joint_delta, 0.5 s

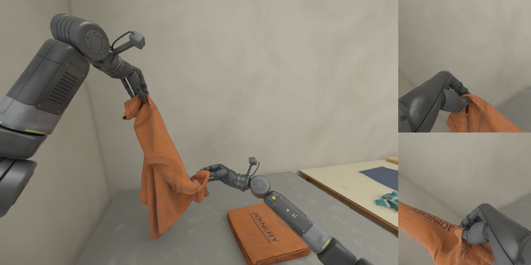R joints 52 37 -41 87 -71 30 -139, 587 -72 413, -4 100 -2, 100 4 0, 0, tips 15 40 125, 22 52 126, 3 47 125, -13 46 122, -28 49 109. L joints 111 20 -44 64 51 -87 34, 599 143 726, 45 -23 -86, -89 0 -46, 0, tips 15 -38 125, 21 -52 126, 4 -51 126, -12 -47 122, -27 -49 109. Torso joints 387. Base. Head -5 15. Camera 87 -9 728, 96 -9 -26, -9 -100 0

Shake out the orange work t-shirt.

R501500498502498498504501t503531485i497480491m502492496r500501500l500501500 L501500500500500500500500t504468485i498520491m501509495r500500500l499500500 E500500
